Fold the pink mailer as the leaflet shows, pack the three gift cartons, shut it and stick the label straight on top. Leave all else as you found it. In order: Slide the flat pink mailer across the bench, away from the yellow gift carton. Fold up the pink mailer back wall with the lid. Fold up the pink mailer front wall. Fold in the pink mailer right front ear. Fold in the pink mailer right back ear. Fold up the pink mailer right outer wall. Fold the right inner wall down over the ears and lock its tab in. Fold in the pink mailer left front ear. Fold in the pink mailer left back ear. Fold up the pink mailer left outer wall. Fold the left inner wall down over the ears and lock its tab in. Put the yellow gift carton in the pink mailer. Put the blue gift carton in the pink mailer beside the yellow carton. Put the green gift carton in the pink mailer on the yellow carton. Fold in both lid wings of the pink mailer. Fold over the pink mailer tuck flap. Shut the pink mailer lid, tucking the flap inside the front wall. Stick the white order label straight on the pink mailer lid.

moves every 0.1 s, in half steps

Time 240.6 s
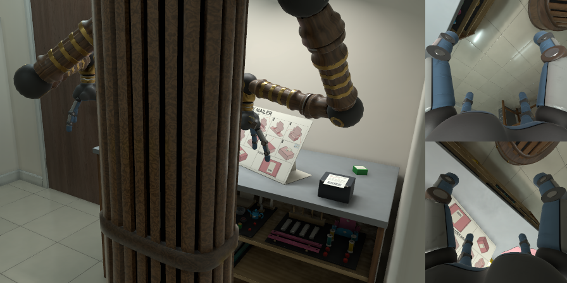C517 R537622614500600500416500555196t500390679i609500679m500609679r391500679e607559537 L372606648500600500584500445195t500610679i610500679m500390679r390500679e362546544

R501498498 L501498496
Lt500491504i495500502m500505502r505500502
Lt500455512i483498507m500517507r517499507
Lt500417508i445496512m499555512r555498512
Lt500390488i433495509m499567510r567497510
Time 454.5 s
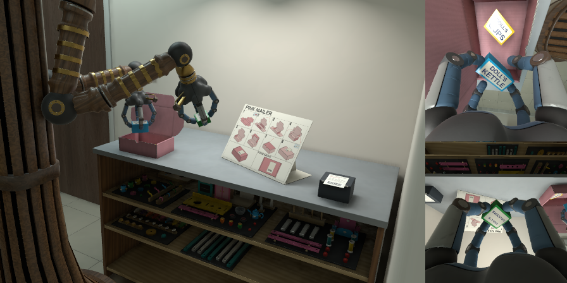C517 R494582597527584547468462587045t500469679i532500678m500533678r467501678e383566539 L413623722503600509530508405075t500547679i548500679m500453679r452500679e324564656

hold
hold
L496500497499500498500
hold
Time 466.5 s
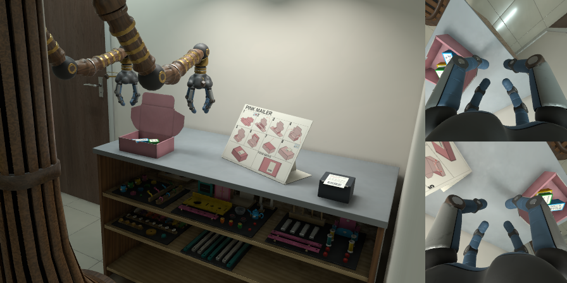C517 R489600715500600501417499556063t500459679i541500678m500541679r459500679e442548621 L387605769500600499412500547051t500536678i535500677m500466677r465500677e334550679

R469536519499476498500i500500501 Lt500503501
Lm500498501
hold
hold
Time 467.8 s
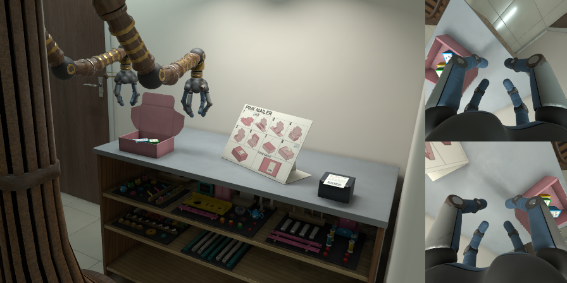C517 R485605717500600500412500547063t500459679i541500679m500541679r459500679e442548622 L386605769500600500412500547058t500539679i538500679m500461679r461500679e334551679

R450504525t500505498i492500497m500494498r506500498 L548504471
R441504530t500501500i498500500m500499500r501500500 L556504469
R443506529500498500500t500504498i494500498m500495498r505500498 L556504469
R442506527t500499501i503500501m500501501r499500501 L556506469
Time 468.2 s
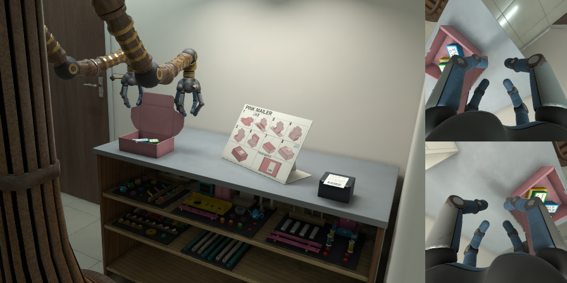C517 R474607724501600500411501546057t500462678i537500678m500538678r462500678e438547626 L398606763500600500411500547058t500539679i538500679m500461679r461500679e338550677

R442504527t500501499i498500499m500497499r503500499 L556506469500498500500
R442504527501504502500t500503499i495500498m500495498r505500498 L554506470500494500500
R445506525501512502500t500499501i502500501m500501501r499500501 L552504474502490499500
R467504515500530500500 L533502485501472497500
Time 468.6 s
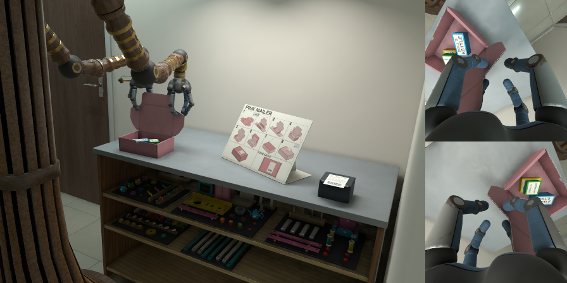C517 R461608731500600500413500550051t500464677i534500677m500534677r466500677e433546630 L410608756499600500410500543058t500539679i538500679m500461679r461500679e344548676

R490500503500546500500i505500502 L509500495499452498500
R499500494502554499500 L494502497500444500500
R502500487502556499500i501500500 L488500495500444500500
R507498483501556502500 L483498493500444500500
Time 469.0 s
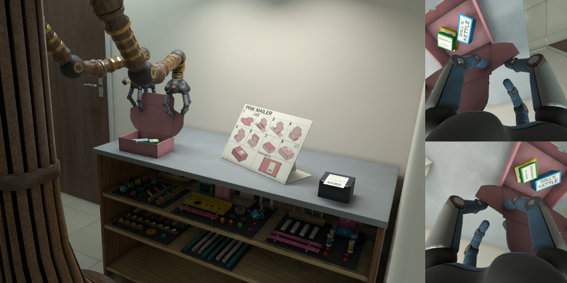C517 R460609730501600500439500579057t500461679i539499679m500538679r462500679e431547630 L410609756500600500400500504058t500539679i539501679m500461679r461500679e345548674

R507498480501556502500 L481498494500444500500
R506500481500556500500i498501500 L478500494500444500500i498498500
R505500479500556500500i496502499 L479500491500444500500e506504485
R502500478500556500500i495503499 L481500490500444500500i495497499e508504485
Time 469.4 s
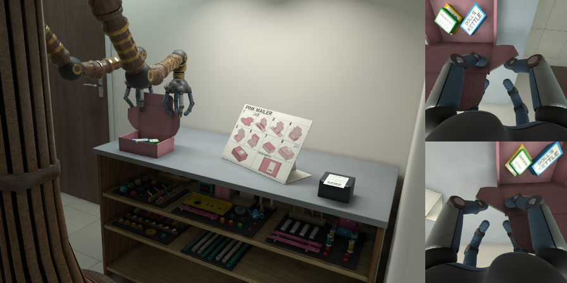C517 R462609726500600500478500598055t500463678i543498680m500538679r462500679e428549627 L406608755500600499408500462055t500536678i543502680m500461679r461500679e345550670

R502500478500556500500t500497501i494504499 L483500489500444500500t500503501i494496498
R500500479500556500500i493504498 L483500486500444500500t500504502i493496498
R494500481502556504500i492504498 L487502484498446496500i492496498
R488500486503546510500t500496501 L495500482493454492500t500504502i492496498
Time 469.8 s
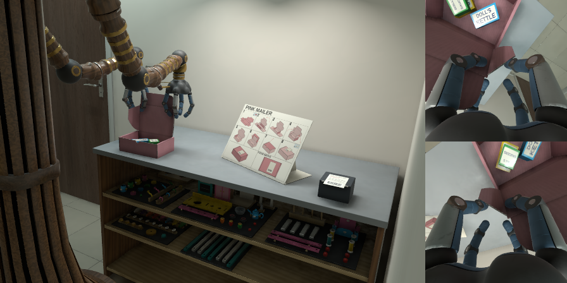C517 R462609722499600501521499598056t500463678i541499680m500538679r462500679e425552624 L403609752502600499432500427057t500538679i541501680m500461679r461500679e344553666

R482500492503530514500i493504498 L504498482492468489500t500504501i493496498
R473498505506496515500 L521498484492504486500i494496498
R467498518510464518500i498503499 L534498484492536481500
R461498521511450519500i501502500 L540498481491550480500i500498499
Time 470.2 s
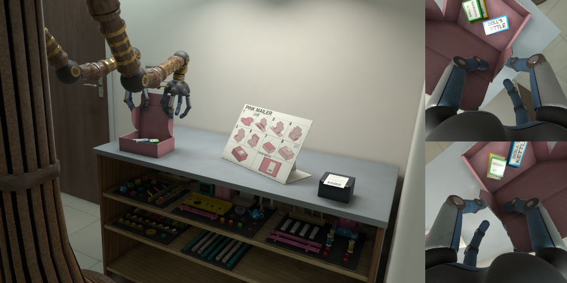C517 R456609724487599505520498598060t500459679i534502678m500538679r462500679e425552624 L408609748512599492432502427060t500541680i534498678m500461679r461500679e344553666

R459498520512448518500i503499501 L540498481491552480500t500500499i503501501
R462500518513450520500t500501500i504498501 L535500481492550477500i505502501
R469500515513454520500t500502500i504497501 L529500482492546477500t500498499i504503501
R483500507508472511500t500503499 L517498489495528487500t500497500i503502501
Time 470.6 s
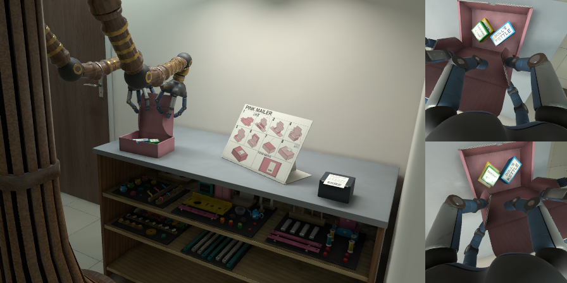C517 R448609728470595505482489598060t500458680i537501678m500538679r462501679e428549628 L416609744522595478410511458061t500542679i537499678m500461679r461500679e345550670

R493500499503492505500
R496498497501500502500t500503499 L499498498499500498500t500496500
Rt500503499 Lt500496499
hold
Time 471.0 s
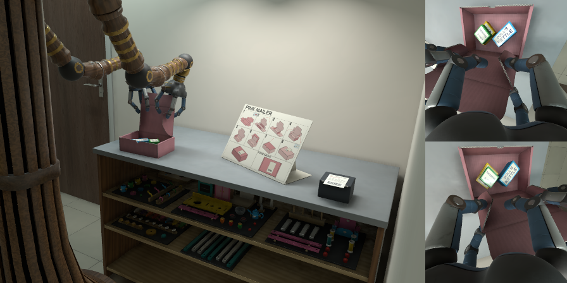C517 R447609728468595505478487597058t500460679i538500679m500538679r462500679e428549628 L417608744523594476408513462059t500540680i539500679m500461679r461500679e346550671

R499498498t500503499
Lt500497499
R497498499t500501500i495500500m500494500r506500500 L501500497t500498500i494500500m500506500r506500500
R495498503501496502500t500499500i489500500m500489500r511500500 L504500495501504497500t500499500i489500500m500511500r511500500
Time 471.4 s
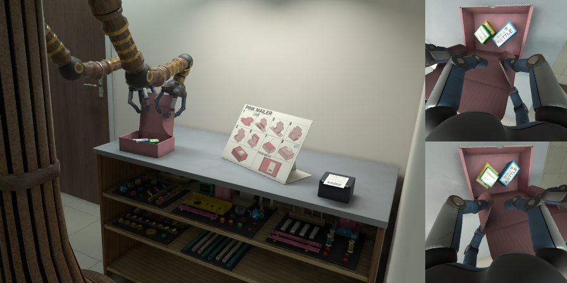C517 R447609728468595505479487597057t500461679i538500679m500537679r463500679e428549628 L417609744523594476408513462057t500539679i538500679m500462679r462500679e346550671

R493498504504494503500i488500500m500488500r512500500 L506500494500506496500i488500500m500512500r512500500
R492500502504494503500i488500500m500487500r513500500 L505500497498506496500i487500500m500513500r513500500
R492500502502494504500i487500500m500488500r512499500 L505498497498506496500i487500500r513500500
R493500504502496504500t500507498i494500496m501494496r507499496 L507500496500504496500t500492497i494500496m500506496r507500496
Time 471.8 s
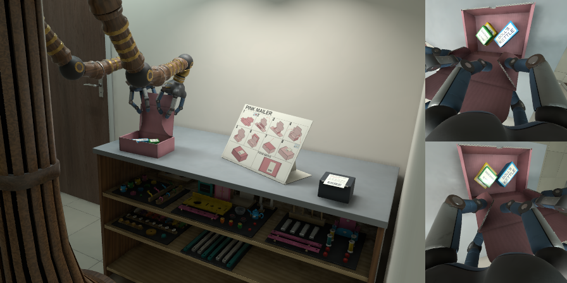C517 R446609729466594505474485595046t500458679i524500679m499524680r476501680e429548629 L418609743524594474407515466045t500540680i524500680m500475680r475500680e346549672

R492500502503496501500t500514494i488500491m501489491r512499491 L507500496501504497500t500485494i489500491m501511492r511500492
R492500502503496501500t500520492i485500488m501485488r516499488 L506500494t500480491i485500487m501516488r515501487
R492498502t500515494i488500492m501487492r513499491 L507496496501502497500i488500492m501514492r513501492
R493498504i492500496m501492496r508499496 L507496496t500490496i492500496m501510496
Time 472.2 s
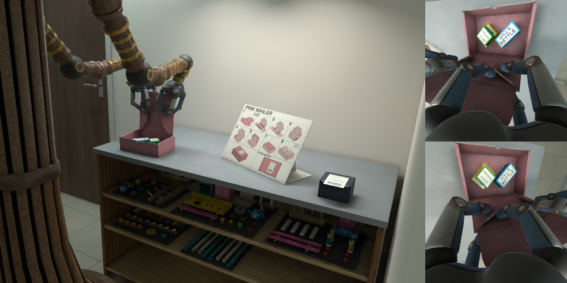C517 R444609731465593506472484595023t500470675i512500671m499513671r486500672e429548630 L420609743525593474407516468023t500528675i512499670m499485672r485500672e347549672

R493498504500498500500t500508497i493500497m502494498 L507498496500502500500i494501498m502506498r506502498
R490498503m502495499r506499498 L509498495500502500500
R490498503i493501496m503496499 L509498495i495501497m503504498
Rt500509496 Lt500490495i495500497
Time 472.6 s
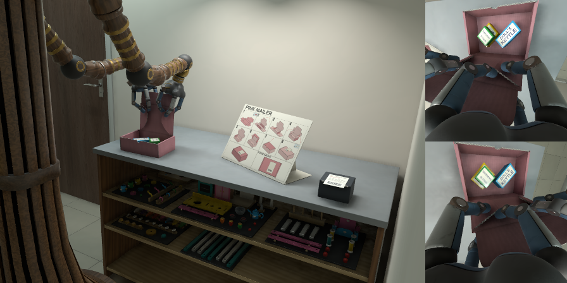C517 R444610731465594505471484594022t500470676i510498670m498511672r486499673e429547630 L421609743524593474406516469022t500529676i510501670m498487672r485501673e347548672

Rm504498499
R491498500 Lt500489495m505502499r506502497
Ri493502496m505498500r506499497
Li495500496
hold
R495498498t500505498i497501498m503499500r503499499 L502496495t500494498i497500498m503501500r503501499
R500496496t500501500i500500499m500500499r501500500 L496496497t500501500i500500501m500501500r501500500
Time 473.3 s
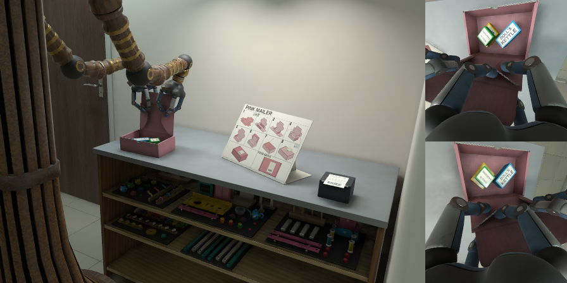C517 R444609731465594505471484594023t500470676i510498671m498512673r485499674e429547630 L421609743525593474406516469023t500529676i510501670m498487673r485500673e347548672

R505496493t500499500i501500500m500501500r499500500 L491496500500502500500i501500500m500499500r499500500
R509496491501500497500t500498500i502500500m500501500r498500500 L485496501501500502500t500502500i502500500m500498500r498501500
R514496488500500496500t500498499m500501499r498499499 L481496503504498503500t500501499i502500499m501498499r497501499
R514496488498502496500t500498500i503500500m500502499r497499500 L482496505504498503500t500502499i503500500m501498499r497501500
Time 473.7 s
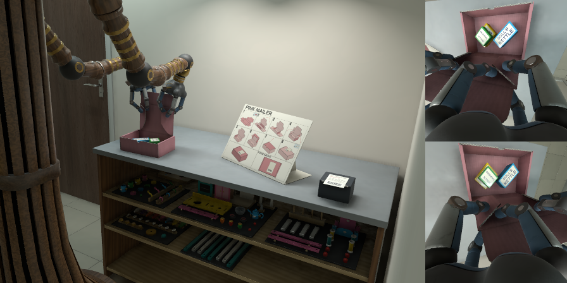C517 R446609730467594505471485595030t500466676i512498671m497515673r483501674e429548629 L418609744524594476406515469029t500532677i512501670m498483673r482500673e346549672

R513496491498502496500t500492501i516501504m501516502r484499502 L484496504502498504500t500509500i517500504m501484502r484501502
R515496490499504494500t500489502i521501506m502524504r477499504 L484496504503496505500t500511502i521499507m502477505r478501505
R515496490498504492500t500488502i521502506m503526505r476499504 L483496507503496505500t500512502i521499507m503475505r476501505
R515496490496506493500t500491501i514501504m502513503r489500503 L482496505506496506500t500509502i514499504m502487503r488500503
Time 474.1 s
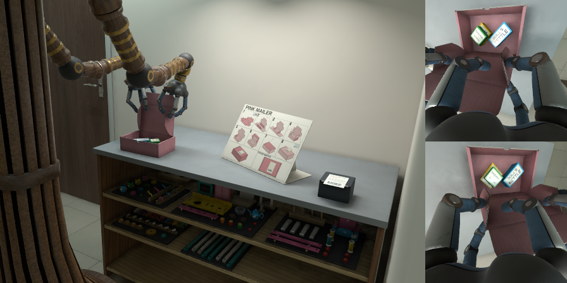C517 R450609728471596504473487596065t500454678i532499676m500538677r461500678e429548628 L415608746521595478407513467064t500545678i532500677m500461678r460501678e345550672

R515494490498506492500t500498501i508501503m501504502 L482494505507494508500t500504501i508500502m501497501r498500501
R517492489499506489500t500502500r502500501 L481492506507492508500t500498501m500502501
R517480489498506488500t500505500i503500501 L480480509508494507500t500496500i502500501
R518464490498506488500t500505500m500499500 L482464510509494509500t500495500
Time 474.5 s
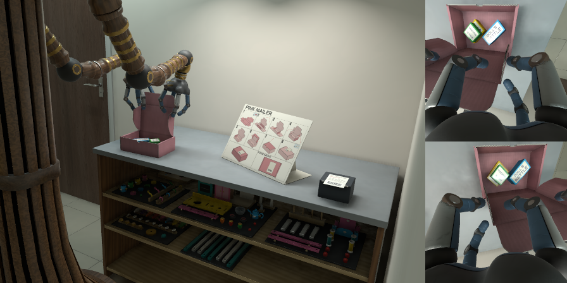C517 R454606726479598504477491597065t500455679i538500679m500539679r461500679e429549627 L410605748516598485408510463064t500545679i538500678m500461679r461500678e344551670

R522452490500504488500t500505500i501500500 L480450513509496509500t500496499
R530444488501502490500t500504500 L471444518509498504500t500495500
R548450479502502492500t500504500 L453452526508498502500e497496511
R571468463503502496500 L426470536504500500500e486500512
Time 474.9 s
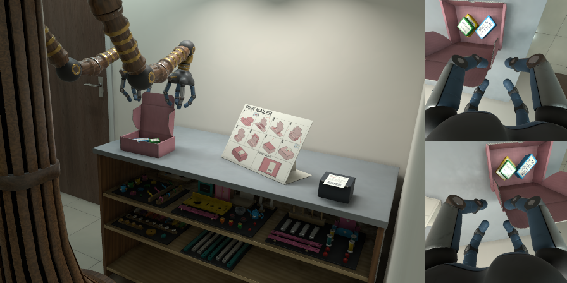C517 R464595722486599506479491597059t500461679i539500679m500539679r461500679e431550625 L402595754514599492408509461059t500539679i538500679m500461679r461500678e343551671

R567486464502500499500 L433486532504500498500
R532494483502500499500 L466494514
hold
hold
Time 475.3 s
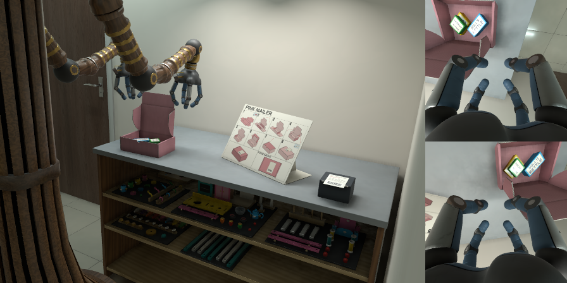C517 R470594719486599507479490597058t500462679i539500679m500539679r461500679e434550623 L395594757514599493408511461058t500539679i538500679m500461679r461500678e340552672

R499498498
L499498498
hold
R499498498
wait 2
R502472499508498493500t500505500i495500500m500496500r505500500 L495510512502516499500t500506500i506500500m500494500r494500500
R504446498516496487500 L489522526504532500500t500511500i512500500m500489500r489500500
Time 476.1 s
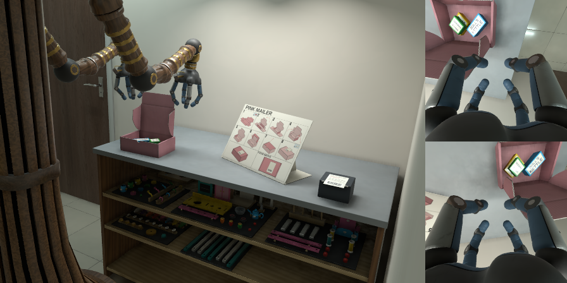C517 R471592719488599509478488597057t500462679i538500679m500538679r462500679e433551622 L395595758514599493407511466060t500540679i539500679m500460679r460500678e340552673

R504438498518494483500t500505500m500496500r505500500 L485524531506538499500t500516500i517500500m500484500r484500500
R500442500518494483500t500505500i495500500m500495500r505500500 L488522532507538496500t500517500i519500500m500482500r482500501
R493444504518494483500t500505500i495500500r505500500 L489522531507538496500t500518500i519500500m500481500r481500500
R481450508516496484500t500505500i495500500m500495500r505500500 L489524531508538498500t500518500i519500500m500481500r481500500
